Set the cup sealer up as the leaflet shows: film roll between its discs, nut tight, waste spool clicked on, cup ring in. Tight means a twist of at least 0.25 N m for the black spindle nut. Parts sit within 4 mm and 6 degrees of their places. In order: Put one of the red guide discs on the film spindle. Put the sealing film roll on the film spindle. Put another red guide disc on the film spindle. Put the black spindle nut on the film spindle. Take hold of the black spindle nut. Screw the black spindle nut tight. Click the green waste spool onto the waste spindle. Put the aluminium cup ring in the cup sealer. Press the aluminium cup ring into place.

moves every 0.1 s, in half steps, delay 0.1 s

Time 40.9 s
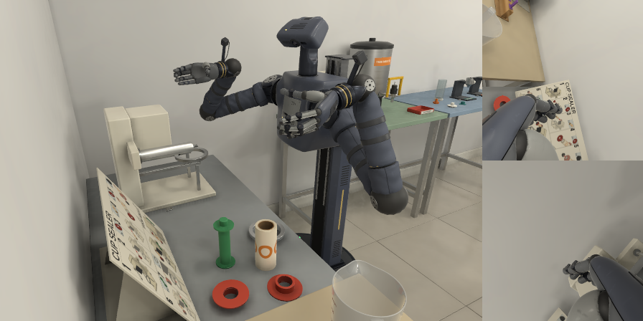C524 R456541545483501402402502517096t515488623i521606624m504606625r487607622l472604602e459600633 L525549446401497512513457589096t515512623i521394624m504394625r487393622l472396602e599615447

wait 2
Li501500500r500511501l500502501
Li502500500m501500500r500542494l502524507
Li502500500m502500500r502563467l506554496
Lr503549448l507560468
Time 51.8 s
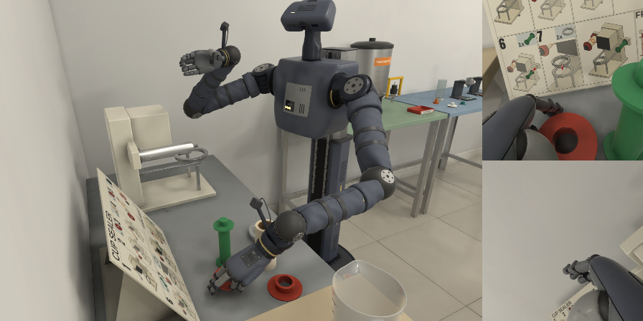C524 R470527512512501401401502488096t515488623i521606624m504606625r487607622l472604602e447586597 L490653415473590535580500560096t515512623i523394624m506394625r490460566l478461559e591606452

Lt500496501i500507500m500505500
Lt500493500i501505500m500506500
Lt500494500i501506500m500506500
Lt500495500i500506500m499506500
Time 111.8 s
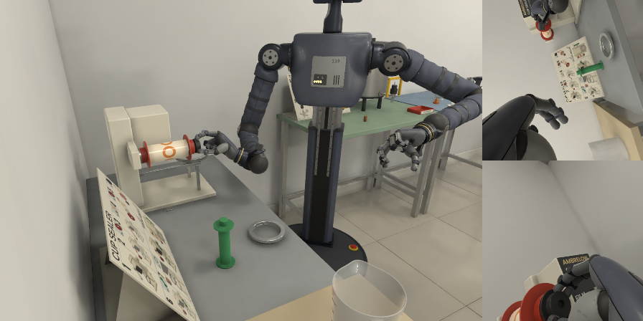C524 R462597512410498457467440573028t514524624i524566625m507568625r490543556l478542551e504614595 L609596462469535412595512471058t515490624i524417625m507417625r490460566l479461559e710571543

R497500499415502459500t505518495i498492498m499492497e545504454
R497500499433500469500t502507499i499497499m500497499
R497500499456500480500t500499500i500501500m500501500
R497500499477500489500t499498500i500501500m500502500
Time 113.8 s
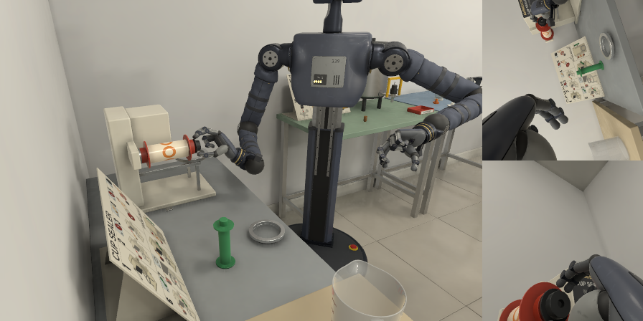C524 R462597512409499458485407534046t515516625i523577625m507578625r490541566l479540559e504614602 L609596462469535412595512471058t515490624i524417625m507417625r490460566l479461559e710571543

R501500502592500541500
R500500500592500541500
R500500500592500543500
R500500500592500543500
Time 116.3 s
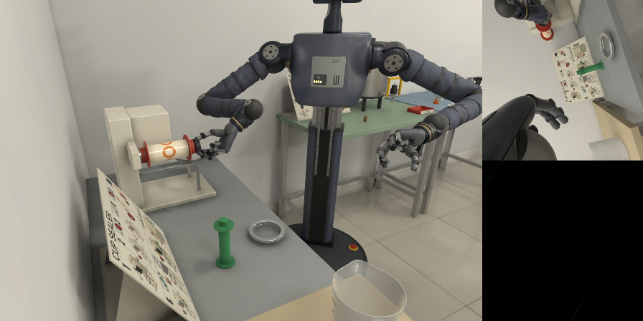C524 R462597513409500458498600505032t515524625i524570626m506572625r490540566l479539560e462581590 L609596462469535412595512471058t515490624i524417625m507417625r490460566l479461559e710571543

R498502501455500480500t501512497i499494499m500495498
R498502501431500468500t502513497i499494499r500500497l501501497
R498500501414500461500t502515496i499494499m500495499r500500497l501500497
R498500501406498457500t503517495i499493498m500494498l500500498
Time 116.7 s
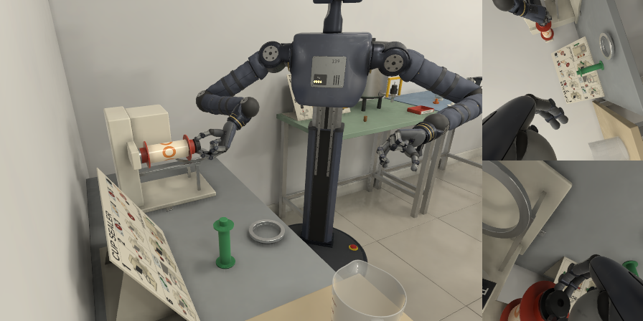C524 R462598512409500459509598480029t515525624i524569625m506569625r490540563l479539557e461579601 L609596462469535412595512471058t515490624i524417625m507417625r490460566l479461559e710571543

R499500498406498457500t503519495i499492498m500493498r499500497l500500498
R499500498406498457500i499491498r499500497l500500498
R499500498403498456500l500501498
R499500498403498456500t503519495r500501498l500501498e557556564
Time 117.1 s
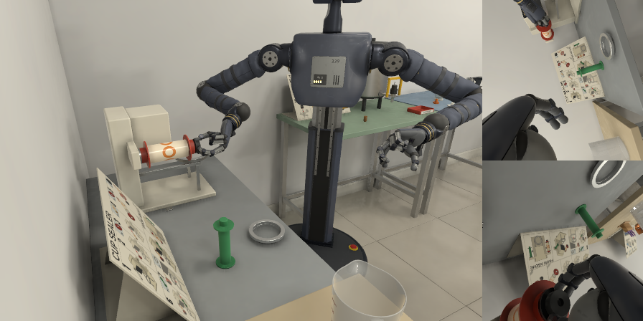C524 R462598513409501459537547420028t515526624i524569625m506569625r490540559l479539554e460573620 L609596462469535412595512471058t515490624i524417625m507417625r490460566l479461559e710571543

R499500498407500459500e580584552
R499500498409500461500e589592529
R499500498412500462500r500501499l500501499
R499500498411500460500e567572480
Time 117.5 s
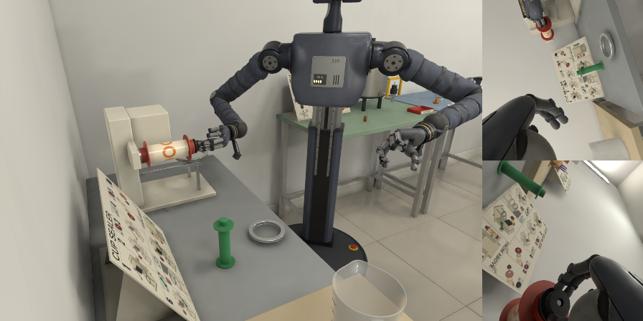C524 R461598513409501458540472413028t515526624i524569625m506569625r490541557l479540552e475588631 L609596462469535412595512471058t515490624i524417625m507417625r490460566l479461559e710570543

R499500498408500459500
R499500498406500457500i498491498r500501499l500501500
R499500498404502458500
R499498498403502456500
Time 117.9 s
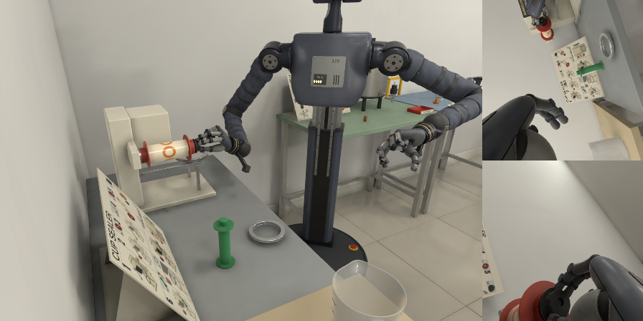C524 R461598513410501457521414454028t515526624i524569625m506569625r490542556l478541551e489603624 L609596462469535412595512471058t515490624i524417625m507417625r490460566l479461559e710571543

R499498498405502456500
R499498498405502456500
R500498500403502456500
R500498500405502456500
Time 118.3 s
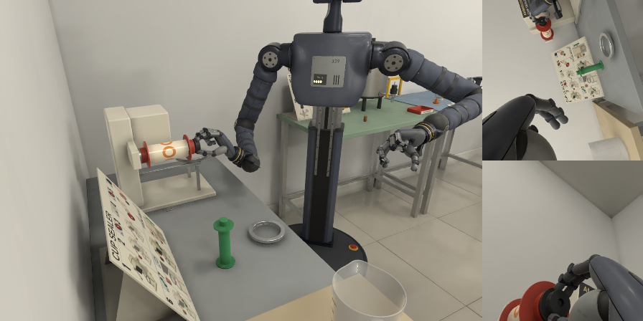C524 R462598512410500457494401514028t515526624i524569625m506569625r490542556l478542551e502613607 L609596462469535412595512471058t515490624i524417625m507417625r490460566l479461559e710571543

R500498500405500456500t504516495i499492498m500495498
R498498501405500456500t504513497i499494499m500496499r500501500
R498498501407500455500
R498498501412500457500
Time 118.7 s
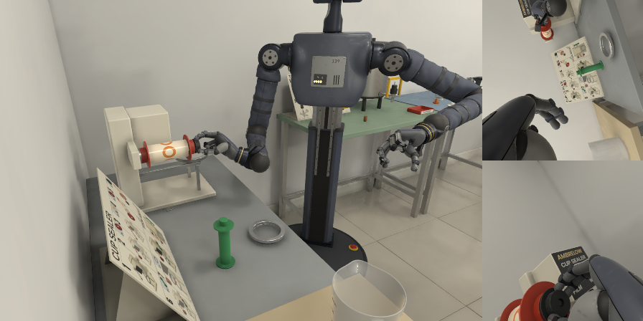C524 R462598512409499458464450579028t515525624i524569625m506569625r490543556l478542551e515617592 L609596462469535412595512471058t515490624i524417625m507417625r490460566l479461559e710571543

R498498501426500465500t502508498i499497499m500498499
R498500501446500475500t500501500i500499500m500499500
R498500501469500486500t500499500i500501500m500501500
R498500501489500493500t500498500i500503500m500503500
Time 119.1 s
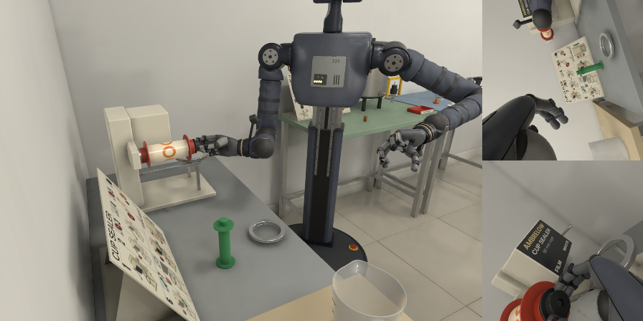C524 R462598512409500458458510590030t515524624i524569625m506569625r490543556l478542551e524617584 L609596461469535412595512471058t515490624i524417625m507417625r490460566l479461559e710571543

R500500500t501497500i500504500m500504500
Rt501493500i500507500m500507500r500499501l500499501
R500500500500500500500m500506500r500498505l501498503
Rt500496500r500499504l501498506
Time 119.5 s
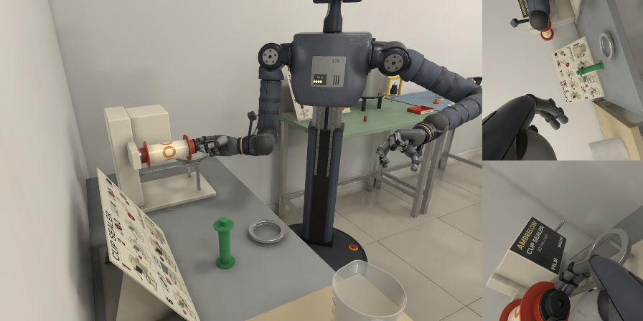C524 R461598512409500458459515590036t515521624i524572625m506573625r490543556l478542551e525617584 L609596462469535412595512471058t515490624i524417625m507417625r490460566l479461559e710571543

Rt500499500m500501500r500497504l500500504
R500500500505500502500r500498504l500500502
R500500500518500508500l500500502
R500500500538500518500
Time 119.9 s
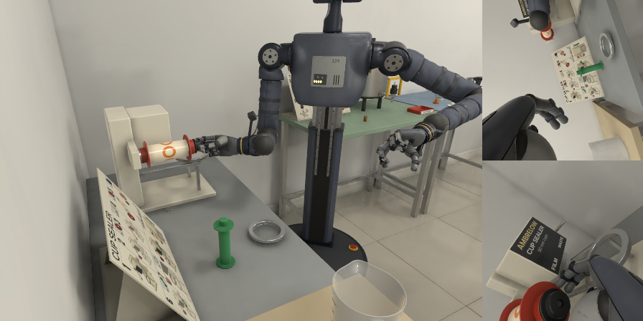C524 R461598512409500458459514590046t515516624i524577625m506577625r490539562l478540556e525617584 L609596462469535412595512471058t515490624i524417625m507417625r490460566l479461559e710571543

R500500500563500528500r500500502
R498500501581500537500l500500501
R498500501590500542500
R500500500592500543500r500501501l501499501
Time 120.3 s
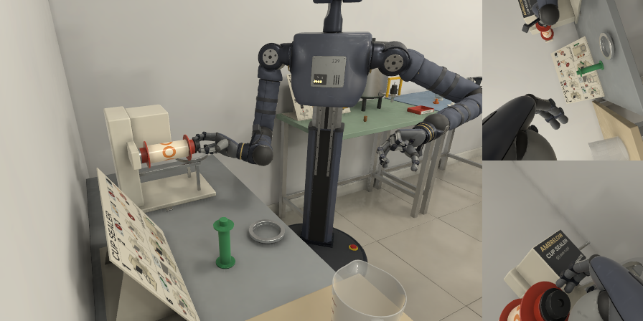C524 R461598512409501458460466585046t515516624i524577625m506577625r490539565l478540558e518617589 L609596462469535412595512471058t515490624i524417625m507417625r490460566l479461559e710571543

R501500502593498545500
R501500502593498545500
R498500501592500543500
R498500501594500543500e430464576
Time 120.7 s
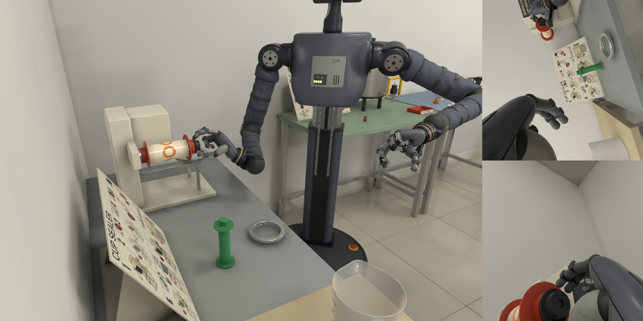C524 R461598512409500458482410539046t515516624i524577625m506577625r490540566l479539559e506615603 L609596462469535412595512471058t515490624i524417625m507417625r490460566l479461559e710570543

R500500500595500544500
R500500500593500545500
R498500501592500543500
R501500502594498543500
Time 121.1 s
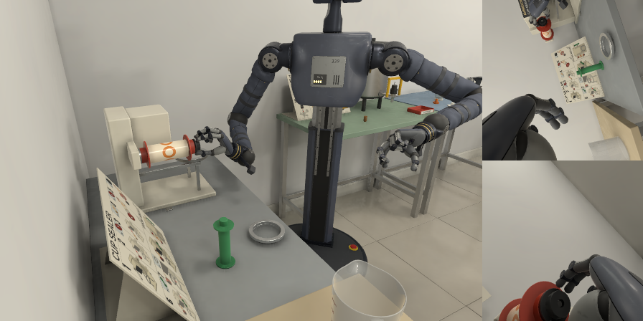C524 R461598512409500458515406469046t515516624i524577625m506577625r490540566l479539559e491606619 L609596462469535412595512471058t515490624i524417625m507417625r490460566l479461559e710570543

R501500502592498541500
R500498500587500541500e434430530
R499496498587500541500e414414503
R499500498587500541500e411408483
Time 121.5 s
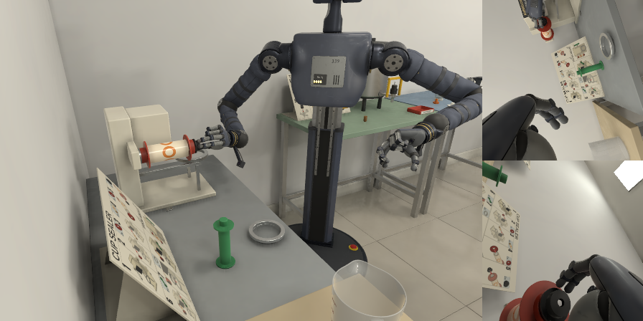C524 R461598512409500458536448423046t515516624i524577625m506577625r490540566l479539559e479592630 L609596462469535412595512471058t515490624i524417625m507417625r490460566l479461559e710571543

R500500500590500542500
R500500500594500543500
R500500500596500542500
R501502502596500542500
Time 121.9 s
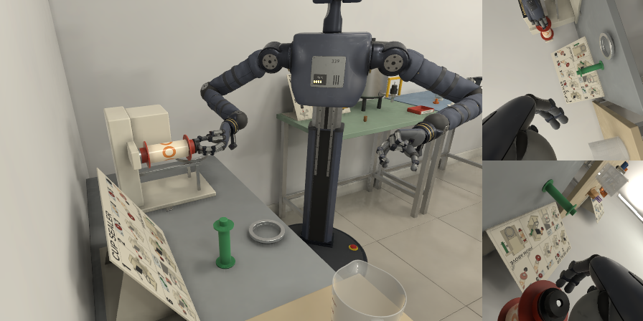C524 R461597512409499458540529413046t515516624i524577625m506577625r490540566l479539559e462574623 L609596462469535412595512471058t515490624i524417625m507417625r490460566l479461559e710571543

R501502502597500544500
R500502500596500542500
R499502498591500539500
R501500497583502536500t500505500i500495500m500496500
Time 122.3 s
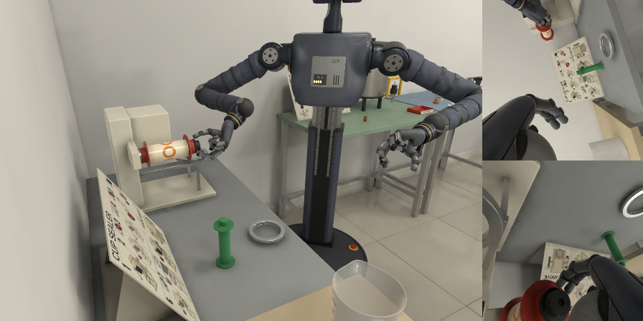C524 R461597513409499458523583450046t515516624i524577625m506577625r490540566l479539559e459576606 L609596462469535412595512471058t515490624i524417625m507417625r490460566l479461559e710571543

R502500499561502527500
R502500499538502516500t500505500i500495500m500496500
R500502500518502508500t500504500i500495500m500496500
Rt500504500i500495500m500496500
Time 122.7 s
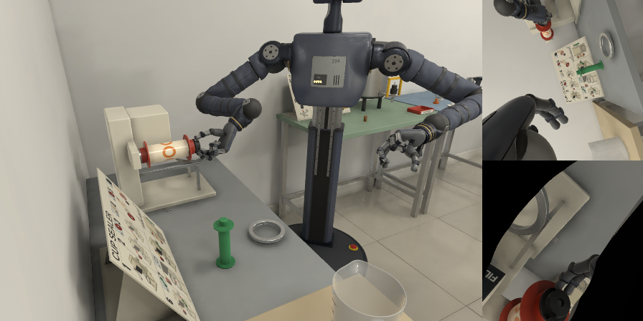C524 R461598512409500458499600503037t515521624i524572625m506574625r490540566l479539559e462580591 L609596461469535412595512471058t515490624i524417625m507417625r490460566l479461559e710571543

Rt500504500i500495500m500496500
Rt500499500i499500500m500496500
R500500500496500499500t500499500m500499501
R500500500485500493500t500509498i499495499m500498499r500500499
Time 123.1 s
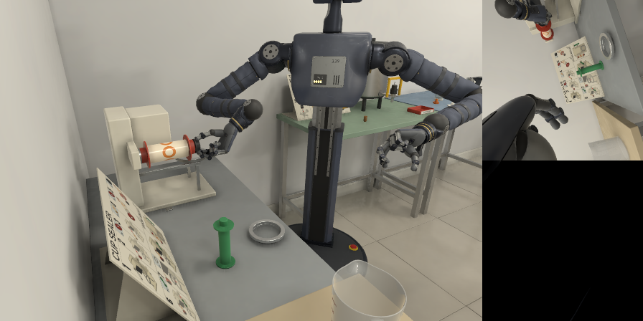C524 R462598512409500458498600505032t515523625i524569626m506569625r490540566l479539559e462581590 L609596462469535412595512471058t515490624i524417625m507417625r490460566l479461559e710571543

R498498501469500486500t501517496i499491498m500494498r500500497l500500497
R498500501446500475500
R498500501424500466500t503515497i499492498m500494498r500500497l501500497
R498500501411500460500r500500497l501501498
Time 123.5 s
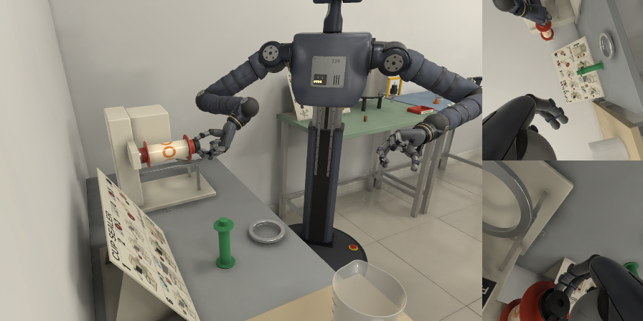C524 R461598512409500458512596474029t514525624i524568625m506568625r491540563l479539557e461579598 L609596462469535412595512471058t515490624i524417625m507417625r490460566l479461559e710571543

R498500501406500457500t504517496i499491498m500493498l501501498
R498500501403498456500t504519495i499490498m499492497r499500497l500500498
R497500499404498458500t504520495l500500498
R499500498406498457500r500501497l500500498
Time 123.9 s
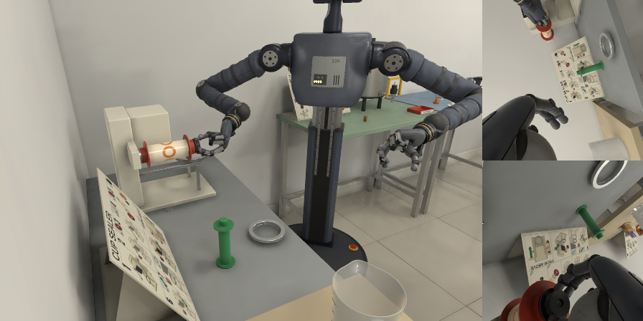C524 R461598512409501458537548420028t514525624i524568625m506568625r490540560l479540554e459572617 L609596462469535412595512471058t515490624i524417625m507417625r490460566l479461559e710571543

R499500498406500457500t504520494i498490497l500501498
R498500501407500459500e585592546
R498502501407500459500r499501499l500501499e586590520
R497502499409500461500
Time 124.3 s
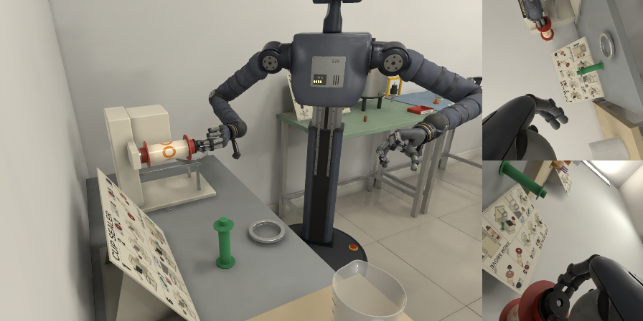C524 R461597512409501458541482411027t515525624i524568625m505567624r491541558l479541552e472585630 L609596462469535412595512471058t515490624i524417625m507417625r490460566l479461559e710571543

R499502498408500459500e564572471
R499502498406502457500t504519495i498489497r500501499l500501499
R499500498406502457500
R499500498405502456500
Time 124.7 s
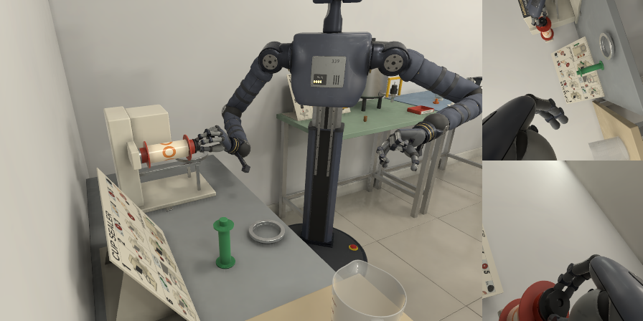C524 R461598512410500457522414454027t514525624i524568625m505567624r490542556l478542551e486601625 L609596462469535412595512471058t515490624i524417625m507417625r490460566l479461559e710571543

R499500498403502456500
R499500498403502456500
R499500498405502456500
R499498498405502456500
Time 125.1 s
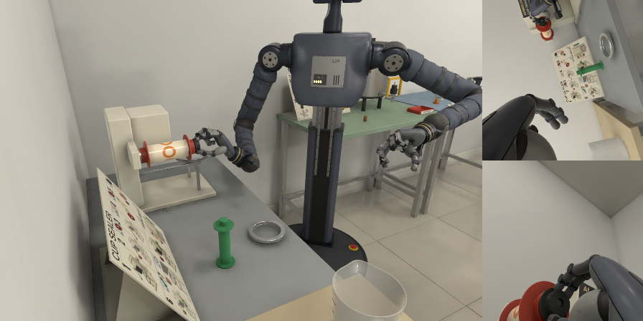C524 R461598512410499457490403523028t515525624i524568625m505567624r490542556l478542551e500612609 L609596462469535412595512471058t515490624i524417625m507417625r490460566l479461559e710571543

R499498498405502454500
R500498500405500454500
R500498500405500456500
R500498500408502457500t505518495m501495498r500501499
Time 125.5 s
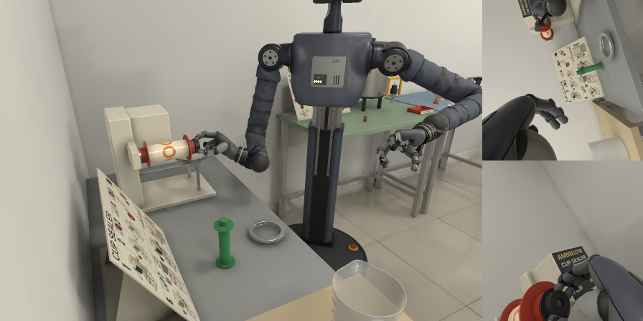C524 R461598512410499457463450578028t514525624i524568625m505567624r490542556l478542551e513617594 L609596461469535412595512471058t515490624i524417625m507417625r490460566l479461559e710571543

R500498500415502459500t504512497i498493498m501497499
R500498500435500468500t501505500i499497500m500499500r499500500
R500498500459500481500t500499500i500501500m499500500r500499501
R500498500480500490500t500498500i500502500m499501500
